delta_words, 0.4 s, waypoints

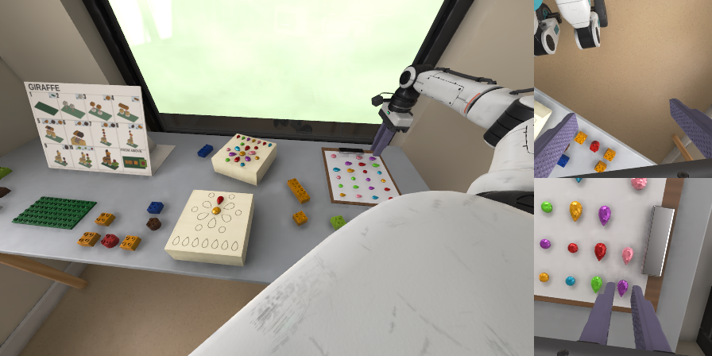R 424 423 560, 0 100 0, 11 0 99, 23. L -397 173 -38, 0 100 0, -80 0 -61, 128. Base. Head -37 46. Camera 472, 0 72 70, 100 0 0

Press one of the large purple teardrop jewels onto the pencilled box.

R down 23 tipaway 0 L right 0 B500500500 E501500
